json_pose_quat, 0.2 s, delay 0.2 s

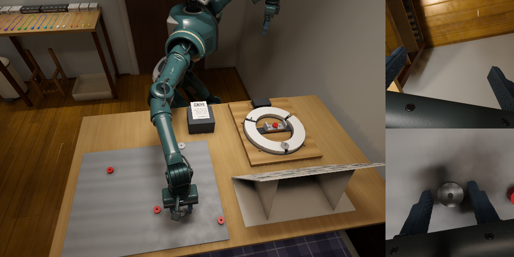R 218 -823 24, 6 -13 -99, -91 -41 0, 48. L 389 150 265, 0 0 -100, 0 100 0, 110. Base. Camera 321 -1083 792, -16 63 -76, 96 27 1
{"right": {"position": [0.218, -0.823, 0.024], "rotation": [0.038, 0.837, -0.542, 0.058], "gripper": 0.048}, "left": {"position": [0.389, 0.150, 0.265], "rotation": [0.000, -0.001, 1.000, 0.000], "gripper": 0.110}, "base": [0.000, 0.000, 0.000]}

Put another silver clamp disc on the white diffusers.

{"right": {"position": [0.218, -0.824, 0.023], "rotation": [0.039, 0.837, -0.542, 0.059], "gripper": 0.008}, "left": {"position": [0.389, 0.150, 0.266]}}
